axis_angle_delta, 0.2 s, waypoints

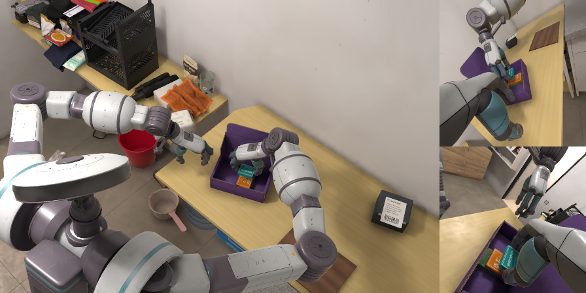R 707 -83 992, 11 3 -99, -26 97 0, 55, tips 22 20 153, 30 95 154, 6 96 155. L 601 96 1021, 8 6 -99, -59 81 0, 60, tips 22 -17 153, 30 -98 154, 6 -98 154. Base. Camera -294 -599 2486, 53 34 -77, 57 -82 3

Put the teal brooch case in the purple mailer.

right position: 0.0 0.0 -2.2; rotation: 0.30 -0.94 0.17 0.1; gripper: 4.0; thumb: 0.1 1.0 -0.1; index: 0.0 -0.6 -0.1; middle: 0.0 -0.3 -0.1
left position: 0.0 0.0 0.0; gripper: 6.0; thumb: 0.0 0.0 0.0; index: 0.0 0.0 0.0; middle: 0.0 0.0 0.0
base: 0.0 0.0 0.0
